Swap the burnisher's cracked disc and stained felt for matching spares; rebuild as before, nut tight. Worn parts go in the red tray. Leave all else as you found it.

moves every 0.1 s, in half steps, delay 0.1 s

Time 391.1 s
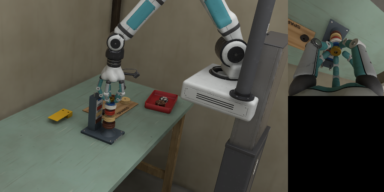C525 R482652569500600500426500433038t500473646i526491646m516522646r484522646l474492647e550513571

R503498500500396500500
R503498500500396500500
R503498500500396500500
R503498500500396500500
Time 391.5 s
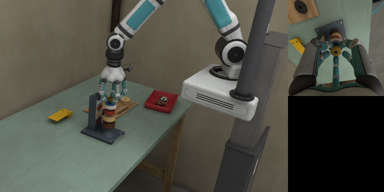C525 R482652569500600500496500400038t500473646i526491646m516522646r484522646l474492647e550513571

R503498503500396500500
R503498503500396500500
R503498500499396501500
R503498500499396501500
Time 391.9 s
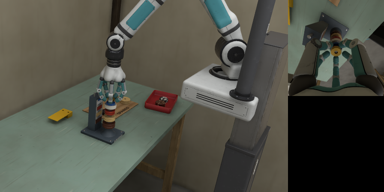C525 R482652569500600500568500427038t500473646i526491646m516522646r484522646l474492647e550513571

R503498500500402500500
R503498500500438500500
hold
hold
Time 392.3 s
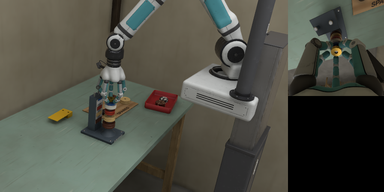C525 R482652569500600500599500485038t500473646i526491646m516522646r484522646l474492647e550513571

hold
hold
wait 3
R503500503501498501500t500502500i498501500m498497500r502498500l504501499
R503500503501494501500t500506500i494502500m496495500r504495500l506502499
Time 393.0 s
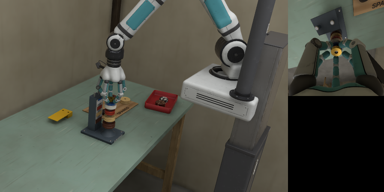C525 R482652569500600500599500485038t500473646i526491646m516522646r484522646l474492647e550513571

R503498500500494500500t500509500i491503500m494492500r506492500
R503498500500502500500t500504500i496502500m497496500r503496500l504501500
R503498500500540500500t500499500i500501500m500499500r499500500l504501500
R503498500500582500500t500503498i495502497m497495497r503495497l504501498
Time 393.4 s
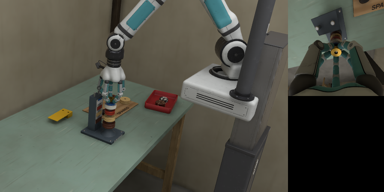C525 R482652569500600500599500483028t500478647i521493647m513518648r487518648l479493647e550513571

R503500500500602500500t500510495i488504493m491489493r508488493l510503494
R503498500500604500500t500515493i481506490m486484489r512483489l516505490
R503498500499604501500t500515493i480506489m486484488r513483489l518505490
R503498500499604501500
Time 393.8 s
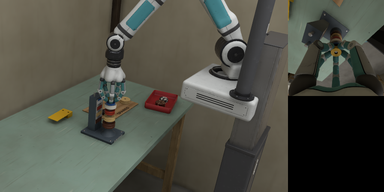C525 R482652569500600500560500420025t500479646i520493646m513516647r488516646l481494646e549513571

R503496500500606500500
R503496500500606500500m486485489
R503498500500604500500r513485489
R503498500500604500500
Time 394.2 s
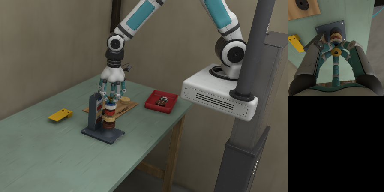C525 R482652569500600500485500401025t500479646i520493646m513516646r488516646l481494646e550513571

R503496500500604500500
R503496500500604500500
R503498500500604500500
R503498500499606501500
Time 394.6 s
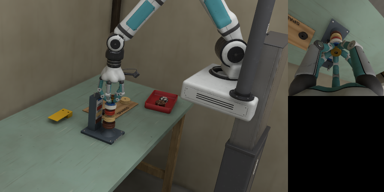C525 R482652569500600500419500441025t500479646i520493646m513516646r488516646l481494646e550513571

R503496500499606501500l518504490
R503496500500604500500
R503498500500604500500
R503496500500604500500
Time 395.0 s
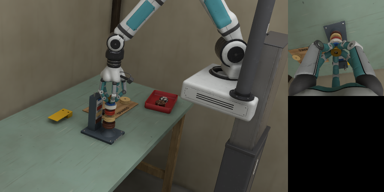C525 R482652569500600500401500516025t500479646i520493646m513516646r488516646l481494646e549513571

R503496500500604500500
R501498499500604500500
R503496500499606501500
R503496500500606503500t500515492i482505490m485485489r514485489l518503490
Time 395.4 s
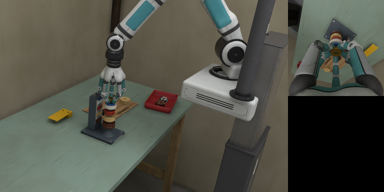C525 R482652569501600500442500582025t500479646i520494646m513516646r487517647l481494646e549513571

R503498500500604500500
R503498500500604500500
R503496500500604500500
R503496500500604500500
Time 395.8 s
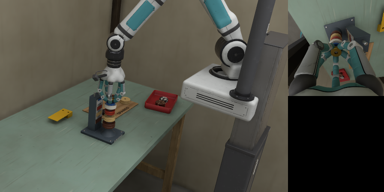C525 R482652569500600500518500598025t500479646i520494646m512517647r487516647l481493646e549513571

R501498501500604500500i481504490r515486489
R503498500500606500500
R503496500500606500500
R503498500500598500500
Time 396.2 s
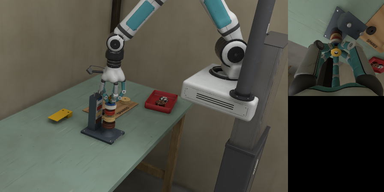C525 R482652569500600500588500547025t500479646i520494646m513517647r488517647l481493646e549513571

R503498500501560501500
hold
R503496500500502500500
hold
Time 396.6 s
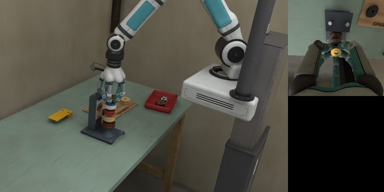C525 R482652569500600500597500522025t500479646i520494646m513517647r488517646l481493646e549513571

Rt500511494i485502493m489488492r511489492l513503493
R503496500500502500500t500504498i495501498m496496498r504496498l505501498
R503498500499506501500t500499500i501500500m500501500r500501500l499500500
R501498501499506501500
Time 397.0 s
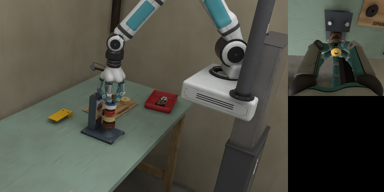C525 R482652569500600500598500521027t500479646i521493647m513517647r488517647l480493646e549513571

R501498501500498500500t500499500m500501500r499500500l499499500
R503498500500460500500i501500499m500501499r500500499
R503498500500418500500t500497499i503499499m501502499r499502499l498499499
R504498502500398500500t500496499i504498499m502503499r498503499l497499499
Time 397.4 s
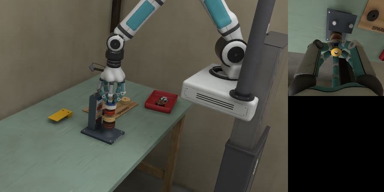C525 R482652569500600500592500540030t500477647i523493646m514519647r486518647l479493646e549513571

R503498500500396500500t500497500i503498500r498503500l497499500
R503498500500396500500m502502500
R503498500500396500500t500499501i500500501m501501500
R504498502500396500500l499500501
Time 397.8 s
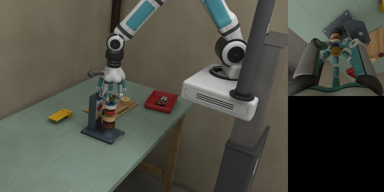C525 R482652569500600500536500593037t500474646i525492646m516522646r484521646l476492646e549513571

R504498502500396500500
R501498501500396500500l499500501
R501498501500396500500l499500500
R503498500500394500500
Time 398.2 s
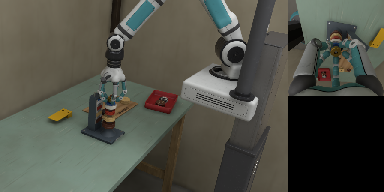C525 R482652569500600500459500591037t500473647i525492647m516522646r484521647l475492647e549513571

R503498500500394500500
R503498500500396500500
R503498500500396500500
R503498500500396500500
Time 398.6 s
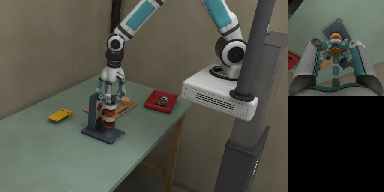C525 R482652569500600500406500534038t500473647i525492647m516522646r484521647l474492646e549513571

R503498500500396500500
R504498502500396500500
R504498502500396500500
R501498501500396500500
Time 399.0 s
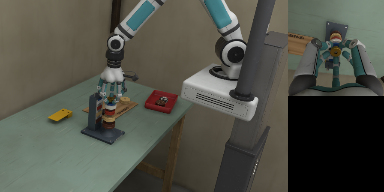C525 R482652569500600500410500457038t500473647i525492647m516522646r484521647l474492646e550513571

R501498501500396500500
R503498500500396500500
R503496500500396500500
R503496500500396500500
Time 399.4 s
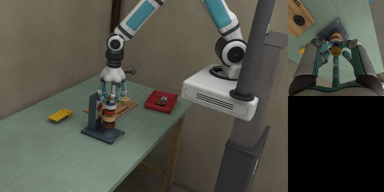C525 R482652569500600500467500406038t500473647i525492647m516522646r484521647l474492646e549513571

R503498500500396500500
R503498500500396500500
R503498500500394500500
R503498500500394500500
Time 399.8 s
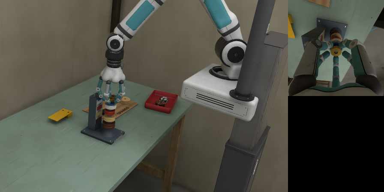C525 R482652569500600500544500410038t500473647i525492647m516522646r484521647l474492646e549513571

R503498500499396501500
R503498503499396501500
R503498503501404501500
R503498500501440501500
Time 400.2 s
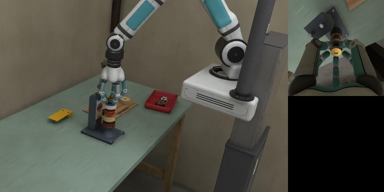C525 R482652569500600500595500468038t500473647i525492647m516522646r484521647l474492646e549513571

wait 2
R504498502500500500500
hold
Rt500502500i498500500m499499500r501499500l501501500
R503498500500498500500t500505500i495501500m497496500r503496500l505502500
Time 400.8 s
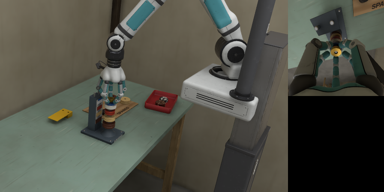C525 R482652569500600500599500485037t500473647i525492647m516522646r484521647l474492646e550513571

R503498500500496500500t500505500m495494500r505493500l508503500
R501498501500494500500t500505500i495502500m494492500r503496500l505501500
R501498501500502500500t500506500i499501500m497496500r503496500l505501500
R503498500499542501500t500503499i495502498m498497498r503496498l505501498
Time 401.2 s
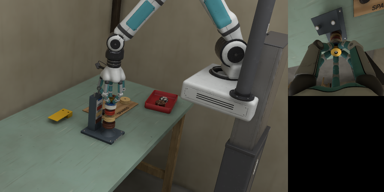C525 R482652569500600500599500488028t500478647i522493647m513518648r487518647l479493647e549513571

R503500500499582501500t500508495i488504493m493491493r508489493l512504493
R503500500500600500500t500512492i482506489m489486489r511484489l517506489
R503498500500604500500t500513492i481506489m488485489r511483488l518506489
R503498500500604500500t500514492i481506489m488485489l518506489
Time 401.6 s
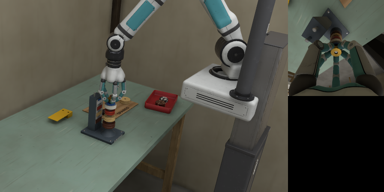C525 R482652569500600500575500434025t500479646i521493646m513517646r488517646l481494646e549513571

R503496500500604500500t500513493
R503496500500606500500
R503496500500606500500
R503496500500604500500
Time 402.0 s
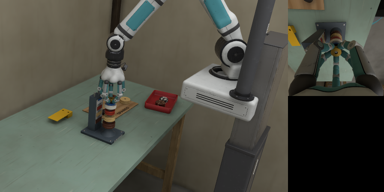C525 R482652569500600500505500400025t500479646i520493646m513516646r489517646l481493646e549513571

R503496500500604500500
R503496500500604500500
R503496500500604500500
R503496500500604500500
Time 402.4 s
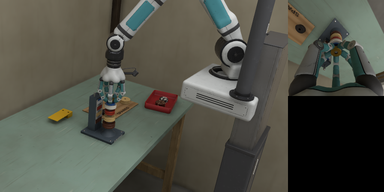C525 R482652569500600500432500426025t500479646i520493646m512516646r488517646l481493646e549513571

R503496500500606500500
R503496500499606501500
R503496500499604501500
R503496500500604500500
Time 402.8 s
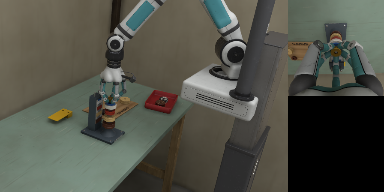C525 R482652569500600500400500497025t500479646i520493646m512516646r488517646l481493646e549513571

R503496500500604500500r510482489l518507490
R503496500500604500500
R503496500500606500500
R503496500500606500500
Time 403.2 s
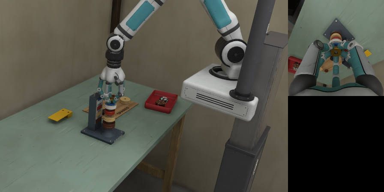C525 R482653569500600500427500569025t500479646i520493646m512516646r488517646l481493646e549513571

R503496500500604500500
R503496500499604501500
R501496499500604503500
R501496499501604501500
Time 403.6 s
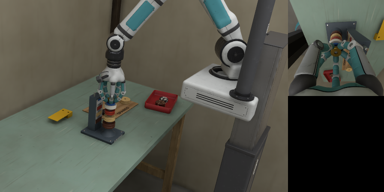C525 R482653569500600500498500600025t500479646i520493646m512517646r488517646l480493646e549513571

R501496499500604500500
R503496500500606500500
R503496500500606500500
R503496500500604500500
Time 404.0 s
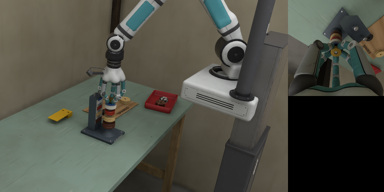C525 R482653569500600500570500571025t500479646i520493646m512517646r488517646l481493646e549513571

R503496500500596500500m489485490l518508489
R503496500501560501500
R503496500501522501500
hold
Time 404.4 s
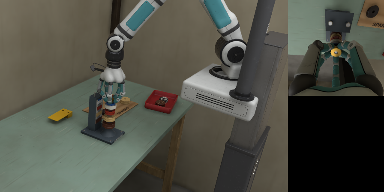C525 R482653569500600500597500523025t500479646i520493646m512517646r488517646l481494646e549513571

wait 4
R503494500
hold
hold
R503494500499502501500t500507497i490503496m494492496r505490495l509504496
R503494500499504501500t500499500i499500500m500499500r500499500l501500500
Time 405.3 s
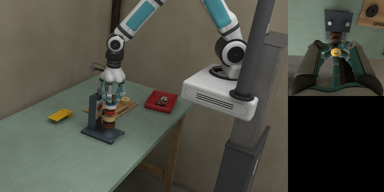C525 R482653569500600500597500522025t500479646i520493646m512517646r488517646l481494646e549513571

R503494500500506500500i501500500m500501500r500501500l499500500
R501496501500498500500m500501499
R501498501500460500500t500500499i500500499r499500499l499500499
R503498500500418500500t500499499i501500499m500500499r499500499
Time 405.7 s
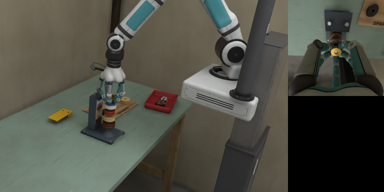C525 R482652569500600500597500525029t500478646i522493647m513519647r487519647l479493647e549513571

R503498500500398500500t500496500i503499500m502502500r498502500l497499500
R503498500500396500500i503499500r498503500l497499500
R503498500500396500500t500498501i502499500l498499500
R503498500500394500500l498499500
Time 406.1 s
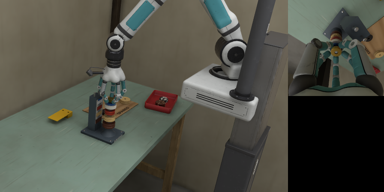C525 R482652569500600500554500584035t500474646i524492646m515520646r485520647l476492646e549513571

R504498502500394500500m501501500
R504498502500394500500t500499500
R503498500499396501500
R503498500500396500500
